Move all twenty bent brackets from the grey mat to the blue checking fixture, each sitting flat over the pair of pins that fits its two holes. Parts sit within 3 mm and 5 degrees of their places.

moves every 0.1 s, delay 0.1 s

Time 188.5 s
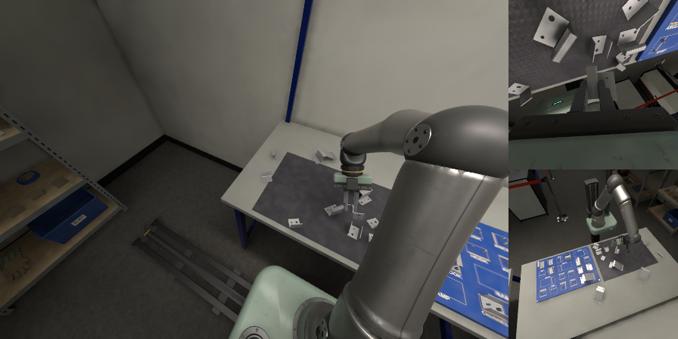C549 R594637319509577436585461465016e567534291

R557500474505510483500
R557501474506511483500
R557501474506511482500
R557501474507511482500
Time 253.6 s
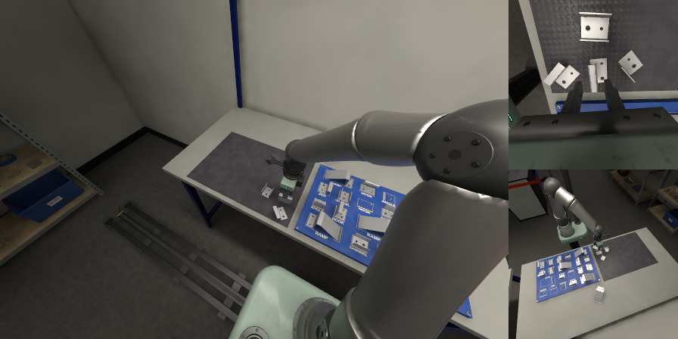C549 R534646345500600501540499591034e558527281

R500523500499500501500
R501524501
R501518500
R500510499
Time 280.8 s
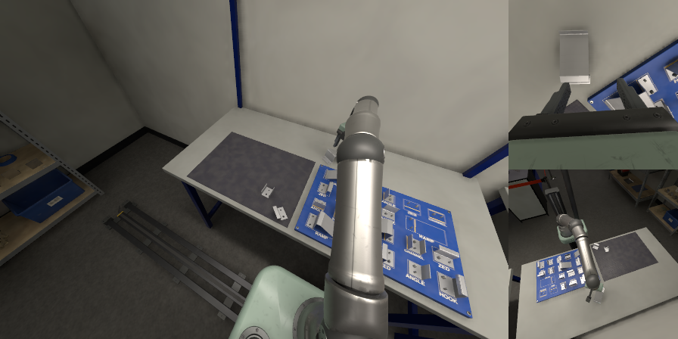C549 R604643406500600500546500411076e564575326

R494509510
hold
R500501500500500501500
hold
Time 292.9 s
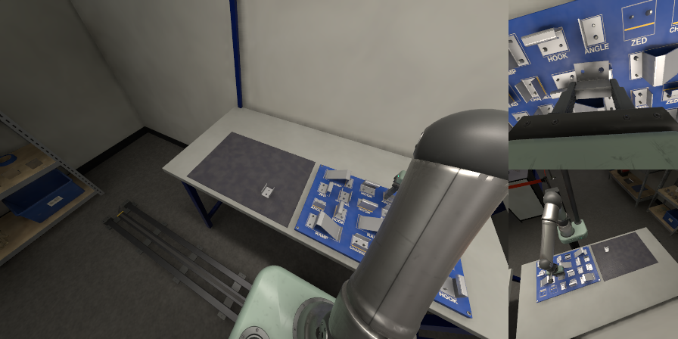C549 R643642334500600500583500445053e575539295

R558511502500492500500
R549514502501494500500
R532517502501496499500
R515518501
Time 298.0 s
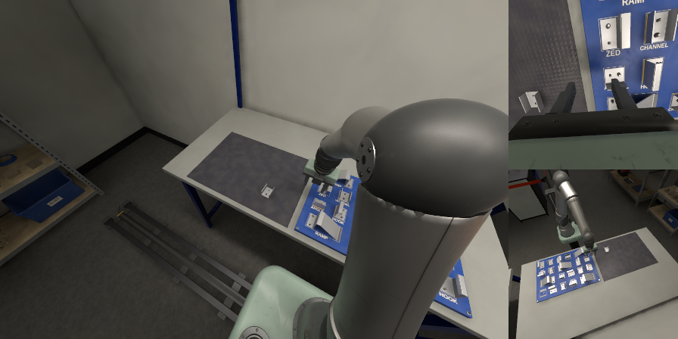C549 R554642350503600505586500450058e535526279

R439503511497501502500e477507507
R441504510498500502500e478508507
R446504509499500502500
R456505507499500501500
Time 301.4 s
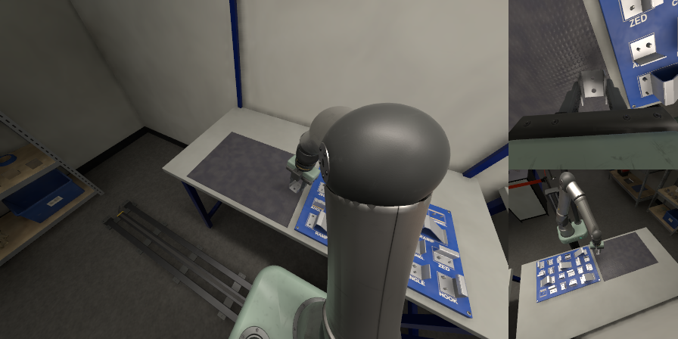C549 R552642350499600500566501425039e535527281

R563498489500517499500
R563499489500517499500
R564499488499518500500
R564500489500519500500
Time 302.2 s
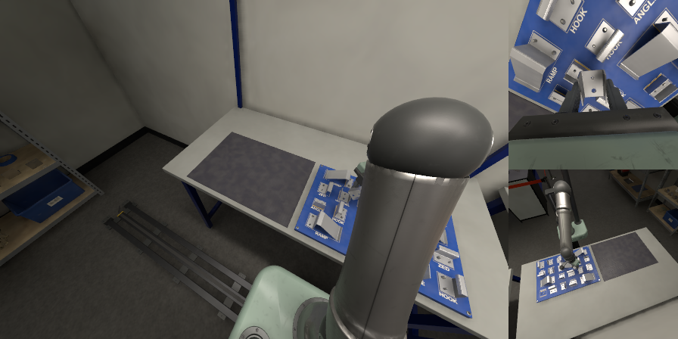C549 R610641341500600500516500401039e554533293

R564501488500518499500
R564501489500518499500
R564501489500517500500
R563502489500516500500
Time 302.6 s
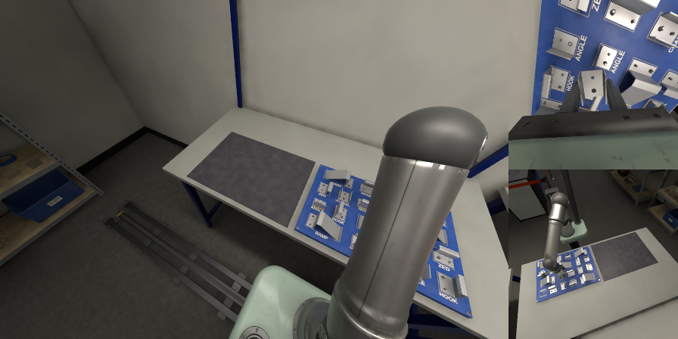C549 R639642336500600500488499401039e570542301

R563503489501516499500e540527512
R564505488501515499500e543531510
R563507489500513500500
R557511490500511500500
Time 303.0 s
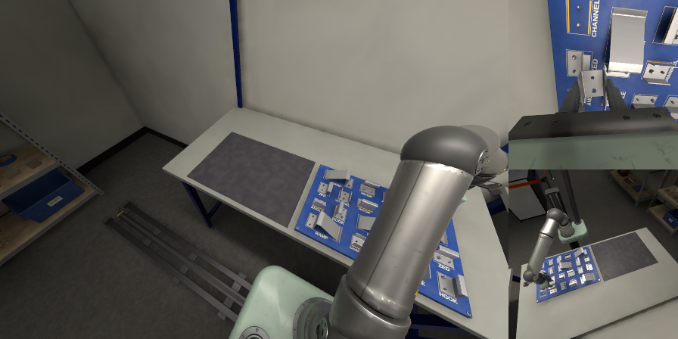C549 R667643331500600500465499406039e590556305

R548514491500509499500
R532517494500506499500
R516518498501503499500
R505511500
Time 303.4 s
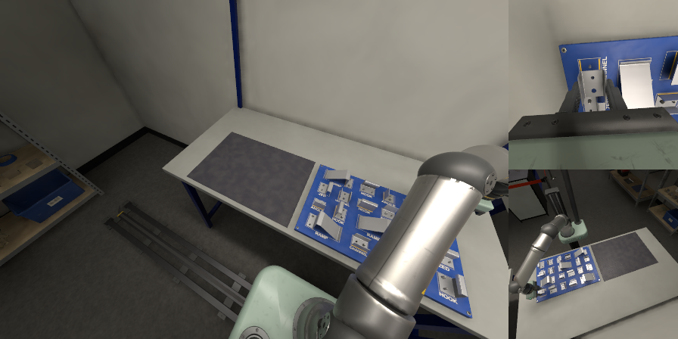C549 R685650328499600499454499411039e602567305

hold
hold
hold
R499505501
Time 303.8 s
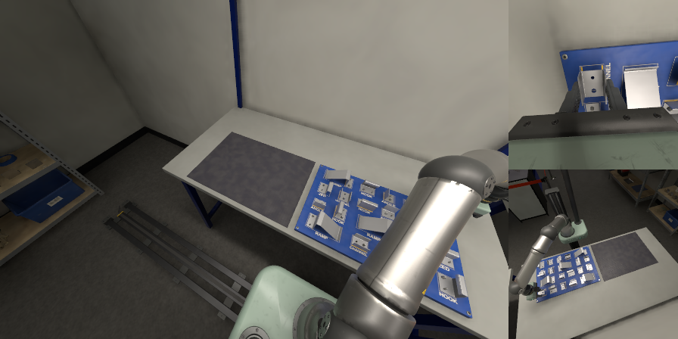C549 R686652328500600500453500412039e602567305

R499510501
R500511501
R500509500
R500508500
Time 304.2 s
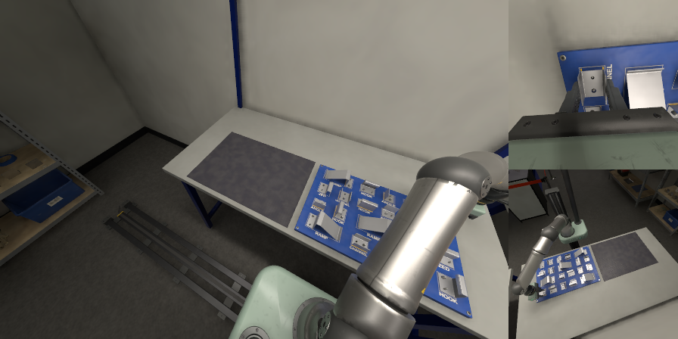C549 R686656329500600500453500411039e603569306

R500506500
R500503500
hold
hold
R500500500500500500512
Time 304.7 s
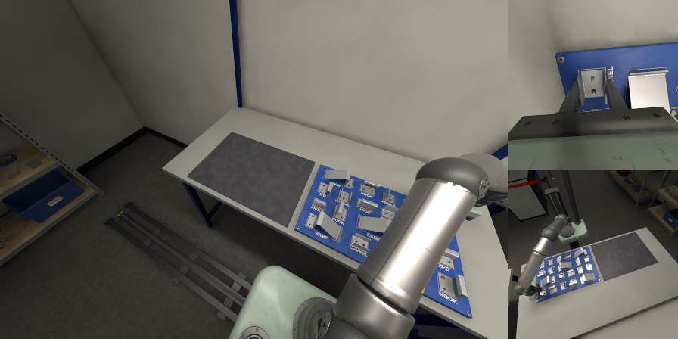C549 R686658329500600500453500411039e603570306

hold
hold
hold
R500493500
R499480500
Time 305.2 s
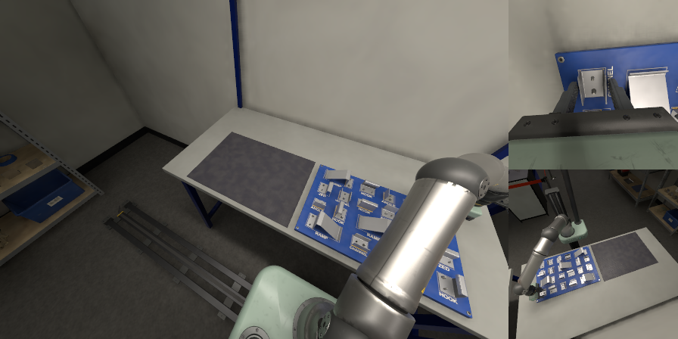C549 R686658329500600500453500411051e603569305

R495464498
R490450494
R483447489499500500539e478469493
R476454485e473468492
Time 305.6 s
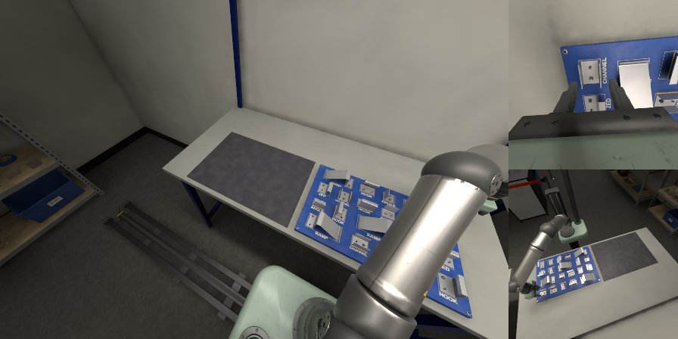C549 R683640327501600500453500412051e596558302

R476465486500500501500e475471490
R482474488
R490485493
hold
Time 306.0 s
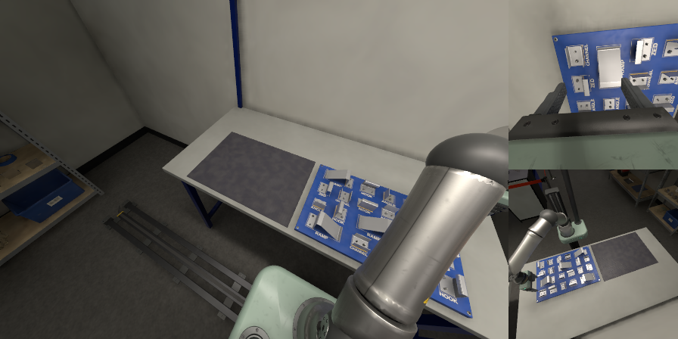C549 R674625321500600500453500411090e588548298

hold
hold
R499500500
hold
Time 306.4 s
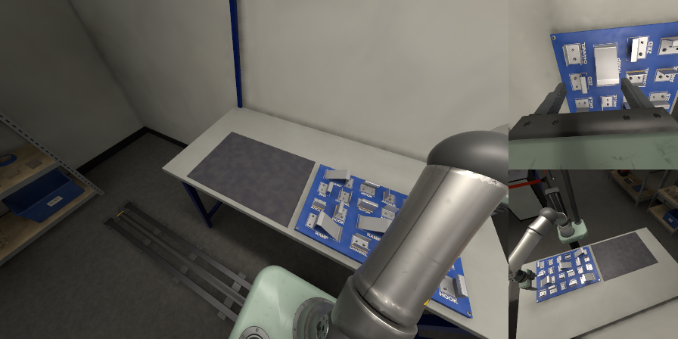C549 R674625321500600500453500412090e588547298

hold
hold
hold
hold
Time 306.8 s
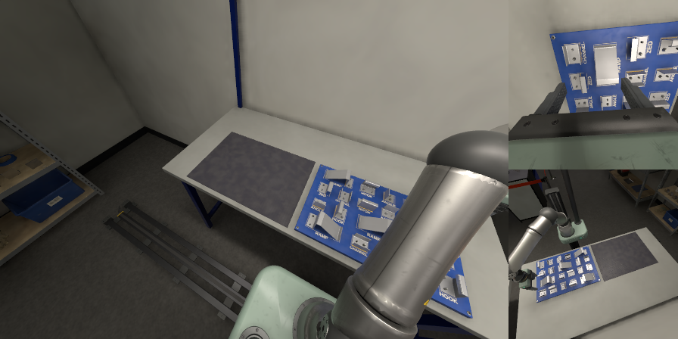C549 R673625321500600500453500412090e588547298

hold
hold
hold
hold
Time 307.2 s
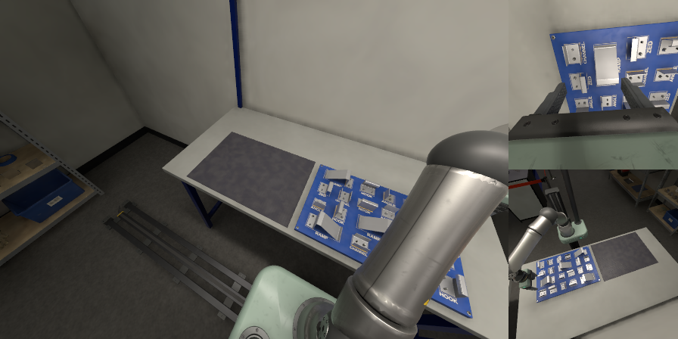C549 R673625321500600500453500412090e588547298

done
